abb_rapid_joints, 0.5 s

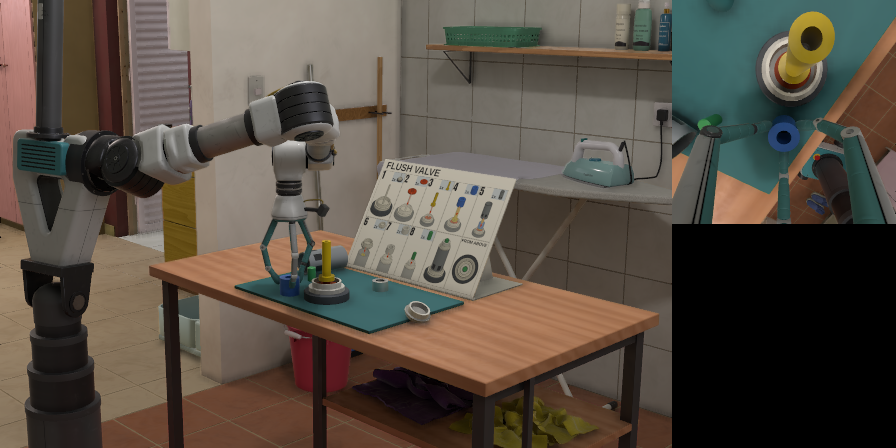R joints -20 113 11 120 -79 67 48, 396 -342 43, -1 0 -100, -97 23 1, 40, tips 0 -27 199, 23 13 199, -23 13 199. Torso joints 277. Base. Camera -1396 -1639 671, 82 53 -22, 55 -84 0
MoveAbsJ [-19.8,112.9,11.5,119.8,-78.9,66.9,48.1], vmax, fine, tool0;
g_MoveTo 40.0;
Set_thumb [0.0,-26.5,198.9];
Set_index [22.8,12.9,199.3];
Set_middle [-23.1,13.1,199.4];
Set_torso [277.1];
Set_base [0.0,0.0,0.0];

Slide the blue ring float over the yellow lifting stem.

MoveAbsJ [-17.6,112.5,11.2,120.0,-78.1,68.6,47.8], vmax, fine, tool0;
g_MoveTo 24.3;
Set_thumb [0.0,-13.1,195.2];
Set_index [5.2,3.2,193.7];
Set_middle [-5.6,3.3,193.7];
Set_base [0.0,0.2,0.0];
